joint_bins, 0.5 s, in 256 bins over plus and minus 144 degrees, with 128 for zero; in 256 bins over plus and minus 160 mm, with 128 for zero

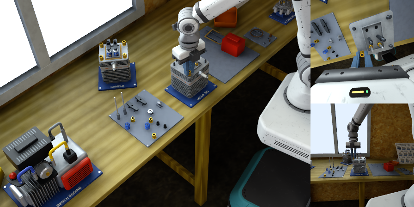R joints -29 12 115 0 53 52, 444 212 147, 0 0 -100, -39 -92 0, 12. Torso joints 464. Base. Camera -150 1203 1247, 41 -53 -74, -83 -56 -6

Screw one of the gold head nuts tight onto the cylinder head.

128 128 128 128 128 168 17 128 128 128 128
